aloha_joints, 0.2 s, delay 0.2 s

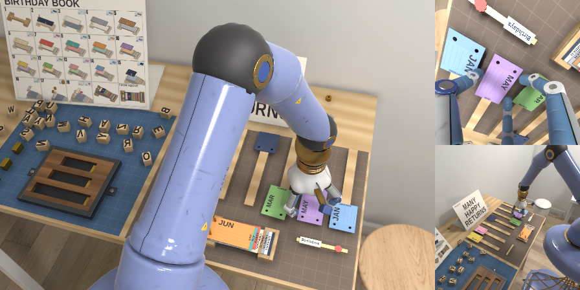R joints 8 46 -15 109 23 29 -129, 472 -151 28, -1 0 -100, 0 100 0, 63, tips 0 -54 147, 27 16 147, -27 16 147. Torso joints 579. Base. Camera -57 -171 896, 58 24 -78, 30 -95 -7
[0.138, 0.801, -0.266, 1.898, 0.400, 0.498, -2.255, 0.44, 0.000, -0.054, 0.147, 0.027, 0.016, 0.147, -0.027, 0.016, 0.147, 0.579, 0.000, 0.000, 0.000]

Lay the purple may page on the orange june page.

[0.143, 0.810, -0.260, 1.897, 0.402, 0.490, -2.258, 0.44, 0.000, -0.054, 0.147, 0.028, 0.017, 0.147, -0.027, 0.017, 0.147, 0.579, 0.000, 0.000, 0.000]
